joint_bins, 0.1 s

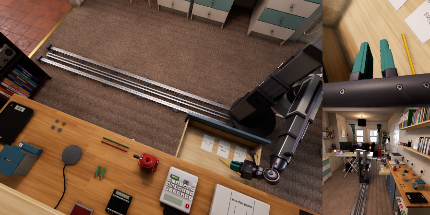R joints 79 118 118 -53 -78 -62, 36 -691 117, -73 -36 -58, -4 87 -49, 16. Torso joints 372. Base. Camera -211 -1048 1094, -28 26 -92, 66 75 2

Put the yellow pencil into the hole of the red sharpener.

130 129 129 138 127 120 86 128 128 128 128
